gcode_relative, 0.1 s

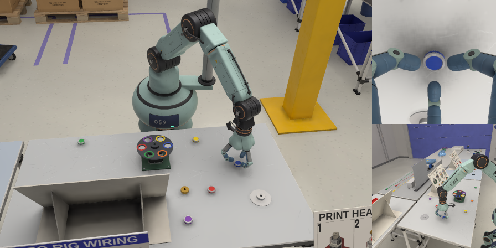R 435 305 23, 0 0 -100, 5 100 0, 37, tips 0 -27 133, 23 13 132, -23 13 133. Base. Camera 1454 64 990, -79 2 -61, 1 100 2

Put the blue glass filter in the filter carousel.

G91 G1 X-0.4 Y-0.5 Z-5.6 A0.0 B0.0 C0.0 S28.0
M100 (thumb) 0.0 2.6 0.0
M100 (index) -1.9 -1.0 0.0
M100 (middle) 2.1 -1.6 -0.1
